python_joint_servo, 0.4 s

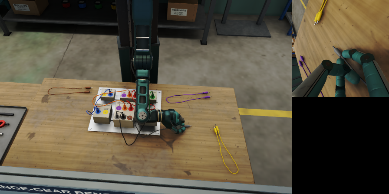R joints 11 4 58 82 -94 62, 366 159 858, 5 71 -71, -5 -70 -71, 21, tips 0 29 106, 12 7 152, -12 7 152. Torso joints 825. Base. Camera 962 -138 1866, -63 11 -77, 17 99 0
arm.servo_j([0.193, 0.076, 1.017, 1.438, -1.641, 1.082])
arm.gripper.move(0.021)
arm.move_thumb(0.000, 0.029, 0.106)
arm.move_index(0.012, 0.007, 0.152)
arm.move_middle(-0.012, 0.007, 0.152)
torso.move(0.825)
base.move(0.000, 0.000, 0.000)

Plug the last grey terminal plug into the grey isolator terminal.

arm.servo_j([0.190, 0.077, 1.004, 1.435, -1.635, 1.072])
arm.gripper.move(0.000)
arm.move_thumb(0.000, 0.028, 0.103)
arm.move_index(0.000, 0.000, 0.145)
arm.move_middle(0.000, 0.000, 0.145)
